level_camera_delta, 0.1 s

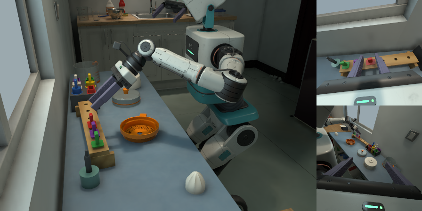R 35 208 1619, -51 42 -75, -85 -11 52, 128. L -221 391 851, -72 65 -25, -34 0 94, 44. Base. Camera 546, 0 43 90, 100 0 0

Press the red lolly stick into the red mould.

R500500500 L500510500500499500500
